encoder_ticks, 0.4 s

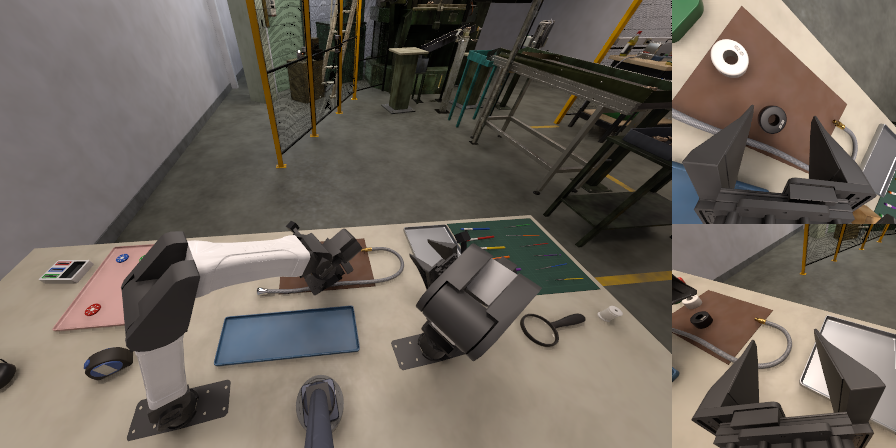R joints -64 -28 161 37 21 93, 277 -348 944, 87 34 -35, 41 -90 14, 75. L joints 66 22 98 39 118 -100, 348 -53 911, 56 -10 -83, 25 -93 28, 75. Camera -81 -17 1468, 69 -15 -71, -21 -98 0
1314,1732,3876,2463,2286,3105,75,2796,2296,3167,2490,3389,913,75

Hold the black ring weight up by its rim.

1314,1732,3876,2463,2286,3105,75,2821,2376,3125,2546,3458,768,75
